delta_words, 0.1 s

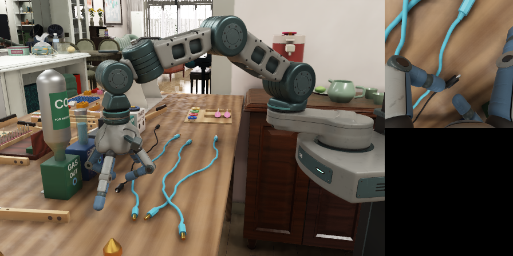R -170 367 730, 0 100 0, -99 0 17, 23, tips 0 -21 127, 124 0 138, 0 21 128, -124 0 138. Base. Camera 380, 0 29 96, 100 0 0

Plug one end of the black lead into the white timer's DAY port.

R left 1 down 2 near 1 tipaway 0 open 1t500500500i499500500m500500500r500500500
